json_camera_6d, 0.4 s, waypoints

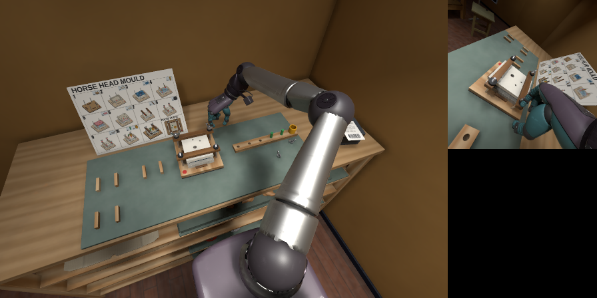R -22 -106 869, 0 62 79, -96 23 -18, 20, tips 15 22 124, 15 69 125, 7 44 74, -10 40 66, -21 39 60. Base. Camera 751, 0 -62 -78
{"arm": {"position": [-0.022, -0.106, 0.869], "rotation": [0.288, 0.754, -0.591, -0.958, 0.229, -0.175], "gripper": 0.020, "thumb": [0.015, 0.022, 0.124], "index": [0.015, 0.069, 0.125], "middle": [0.007, 0.044, 0.074], "ring": [-0.010, 0.040, 0.066], "little": [-0.021, 0.039, 0.060]}, "base": [0.000, 0.000, 0.000]}

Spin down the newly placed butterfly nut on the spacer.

{"arm": {"position": [-0.050, -0.099, 0.864], "rotation": [0.294, 0.750, -0.593, -0.956, 0.233, -0.179], "gripper": 0.020, "thumb": [0.015, 0.022, 0.124], "index": [0.015, 0.070, 0.125], "middle": [0.007, 0.044, 0.074], "ring": [-0.010, 0.040, 0.066], "little": [-0.022, 0.039, 0.059]}, "base": [0.000, 0.000, 0.000]}
